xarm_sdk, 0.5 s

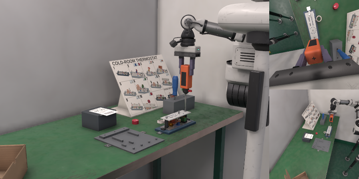R 598 -135 1046, 0 1 -100, 100 7 0, 42. Base. Camera -295 1022 1284, 71 -67 -21, -68 -73 -1
arm.set_servo_cartesian([598.3, -135.3, 1046.1, -180.0, -0.8, 94.2])
arm.set_gripper_position(323)
base.move(0.0, 0.0, 0.0)

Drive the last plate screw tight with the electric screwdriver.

arm.set_servo_cartesian([598.4, -133.0, 1047.1, -179.4, -0.5, 93.7])
arm.set_gripper_position(247)
base.move(0.0, 0.1, 0.0)
